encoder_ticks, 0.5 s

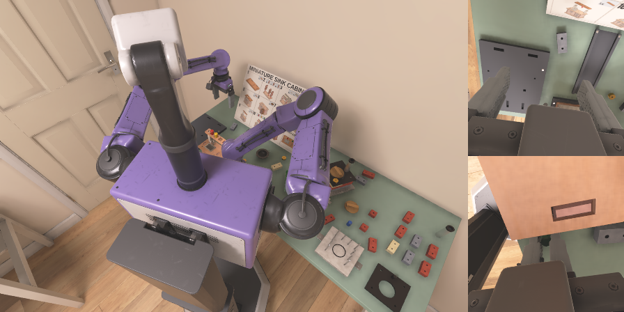R joints 112 1 50 115 -70 -54 53, 320 12 12, 0 0 -100, 91 -42 0, 14. L joints 109 15 51 53 -27 -91 29, 653 175 165, 1 0 -100, -42 -91 0, 94. Torso joints 799. Base. Camera -181 -202 865, 58 24 -78, 33 -94 -5
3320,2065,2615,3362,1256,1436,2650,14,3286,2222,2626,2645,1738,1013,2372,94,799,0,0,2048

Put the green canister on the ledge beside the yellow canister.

3337,2078,2630,3374,1278,1420,2645,0,3286,2222,2625,2647,1737,1014,2373,94,800,0,0,2048
